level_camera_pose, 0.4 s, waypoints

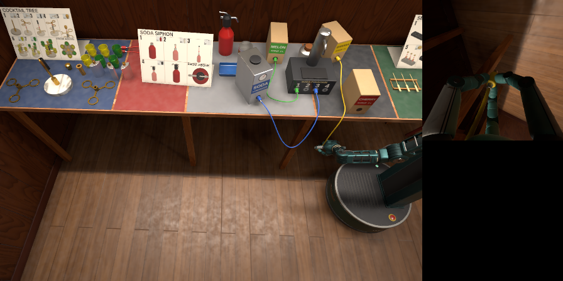R 706 1546 811, -33 85 41, -51 21 -84, 12, tips 0 -15 150, 12 7 150, -13 7 150. Base. Camera 2069, -1 87 49, 100 1 0
R677886453467585541449521416012t500500500i500500500m500500500 B500500500

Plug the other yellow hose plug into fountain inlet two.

R677884450466584541445518418024t500528481i468481471m532478471
